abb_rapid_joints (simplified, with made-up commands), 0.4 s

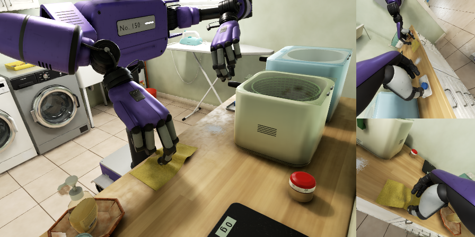R joints -36 115 31 130 59 -54 77, 662 -455 57, -1 0 -100, 100 -7 -1, 53, tips 27 42 217, 42 121 219, 11 122 219, -17 71 115, -37 69 104. L joints 97 51 -84 129 81 -54 -5, 614 125 147, 32 -1 -95, -14 99 -5, 56, tips 26 -41 218, 41 -122 220, 11 -123 219, -17 -70 116, -37 -68 105. Torso joints 413. Camera 1149 -890 515, -58 67 -47, 78 62 -7
T_ROB_R: MoveAbsJ [-36.1,115.3,30.8,130.0,58.5,-53.6,77.1], v10, fine, tool0;
T_ROB_R: g_MoveTo 53.1;
T_ROB_R: Set_thumb [26.6,42.2,217.2];
T_ROB_R: Set_index [41.6,121.2,219.3];
T_ROB_R: Set_middle [10.8,121.8,219.3];
T_ROB_R: Set_ring [-17.0,70.7,115.4];
T_ROB_R: Set_little [-37.3,68.6,104.0];
T_ROB_L: MoveAbsJ [96.9,51.3,-84.1,129.2,81.2,-54.0,-5.3], v10, fine, tool0;
T_ROB_L: g_MoveTo 55.6;
T_ROB_L: Set_thumb [26.3,-41.0,217.8];
T_ROB_L: Set_index [41.3,-122.5,219.8];
T_ROB_L: Set_middle [11.2,-123.0,219.1];
T_ROB_L: Set_ring [-17.1,-70.3,115.9];
T_ROB_L: Set_little [-37.4,-68.3,104.5];
Set_torso [413.1];

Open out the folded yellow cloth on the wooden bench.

T_ROB_R: MoveAbsJ [-37.1,114.9,30.2,130.0,56.8,-54.9,79.9], v50, fine, tool0;
T_ROB_R: g_MoveTo 54.4;
T_ROB_R: Set_thumb [26.6,41.9,217.5];
T_ROB_R: Set_index [41.8,121.4,219.6];
T_ROB_R: Set_middle [10.8,122.3,219.3];
T_ROB_R: Set_ring [-17.0,70.9,115.4];
T_ROB_R: Set_little [-37.0,68.6,104.1];
T_ROB_L: MoveAbsJ [96.9,51.3,-84.1,129.2,81.2,-54.0,-5.2], v10, fine, tool0;
T_ROB_L: g_MoveTo 55.3;
T_ROB_L: Set_thumb [26.7,-41.3,217.8];
T_ROB_L: Set_middle [11.2,-123.0,219.0];
T_ROB_L: Set_ring [-17.2,-70.7,115.4];
T_ROB_L: Set_little [-36.9,-68.3,104.6];
